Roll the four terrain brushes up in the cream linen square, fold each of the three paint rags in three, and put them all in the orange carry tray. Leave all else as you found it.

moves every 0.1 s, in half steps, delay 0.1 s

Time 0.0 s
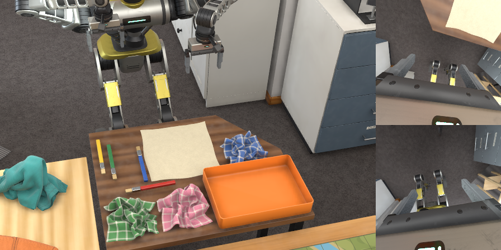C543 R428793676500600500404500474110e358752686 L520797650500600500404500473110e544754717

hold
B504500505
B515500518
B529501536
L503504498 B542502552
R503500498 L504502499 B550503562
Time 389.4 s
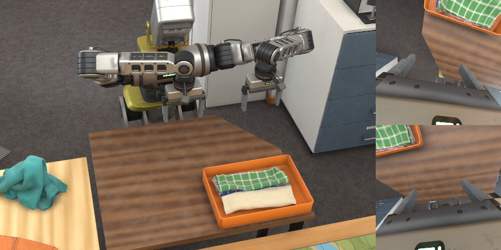C543 R501795579500600499404500473109e430747586 L567795595500600500404500473109e606765650

hold
hold
hold
hold
hold
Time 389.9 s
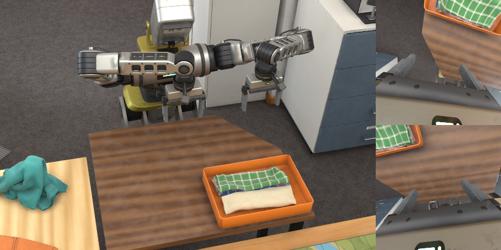C543 R501795579500600500404500473109e430747586 L567795595500600500404500473109e606765650

done
